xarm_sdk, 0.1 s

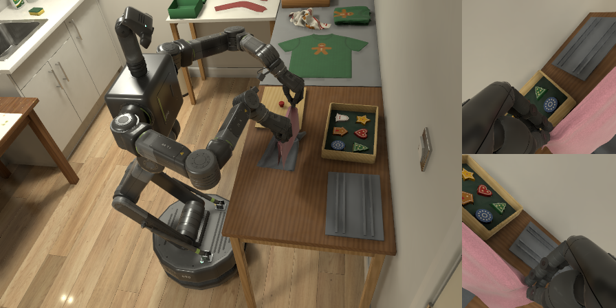R 508 -40 230, 5 0 -100, 100 9 5, 0, tips 16 37 125, 26 48 125, 7 50 125, -10 43 56, -22 42 51. L 534 167 230, 5 -2 -100, -94 33 -5, 0, tips 15 -41 124, 25 -49 125, 6 -42 122, -10 -43 56, -22 -42 51. Base. Camera 664 -1050 1232, -24 66 -72, 97 20 -14
right.set_servo_cartesian([508.1, -39.8, 229.6, 177.2, 0.0, 95.0])
right.set_gripper_position(0)
right.move_thumb(15.5, 37.4, 125.4)
right.move_index(25.6, 48.1, 125.0)
right.move_middle(6.9, 49.8, 125.2)
right.move_ring(-10.1, 42.9, 55.7)
right.move_little(-21.9, 41.9, 51.0)
left.set_servo_cartesian([533.8, 167.0, 229.5, -177.0, -0.1, -109.1])
left.set_gripper_position(0)
left.move_thumb(15.5, -41.2, 124.1)
left.move_index(24.5, -48.9, 125.3)
left.move_middle(5.7, -41.9, 122.4)
left.move_ring(-10.1, -43.3, 55.7)
left.move_little(-21.8, -41.9, 51.2)
base.move(0.0, 0.0, 0.0)

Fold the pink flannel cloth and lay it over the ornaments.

right.set_servo_cartesian([512.0, 11.9, 231.3, 175.7, -0.1, 94.0])
right.move_thumb(17.2, 63.6, 114.7)
right.move_index(20.3, 37.4, 120.5)
right.move_middle(5.0, 40.4, 120.2)
right.move_ring(-10.6, 42.4, 55.9)
right.move_little(-21.3, 41.0, 51.7)
left.set_servo_cartesian([543.1, 221.4, 231.0, -175.5, 0.0, -110.1])
left.set_gripper_position(5)
left.move_thumb(17.2, -62.6, 114.6)
left.move_index(20.0, -37.1, 120.4)
left.move_middle(5.2, -37.0, 119.0)
left.move_ring(-10.0, -43.0, 55.6)
left.move_little(-21.2, -41.5, 51.5)
base.move(-0.1, 0.0, 0.0)
